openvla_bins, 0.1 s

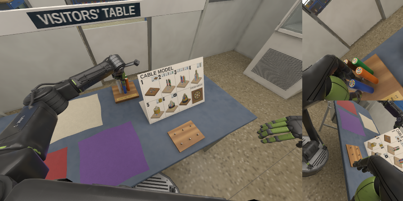R 472 151 399, 0 64 77, -98 -14 11, 96, tips 15 -12 123, 21 106 124, 4 106 125, -13 107 122, -28 104 102. L -187 -123 727, -1 65 76, 37 71 -60, 17, tips 15 -25 124, 15 -69 126, 7 -43 73, -10 -41 63, -22 -40 56. Base. Head 5 50. Camera 1405, 0 -64 -77

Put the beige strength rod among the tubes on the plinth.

128 128 128 128 128 128 255 128 128 128 128 128 128 128 128 128 128 128 128 128 128 128 128 128 128 128 128 128 44 128 128 128 128 128 128 128 128 129 128 128 129 128 128 128 128 128 128 128 128
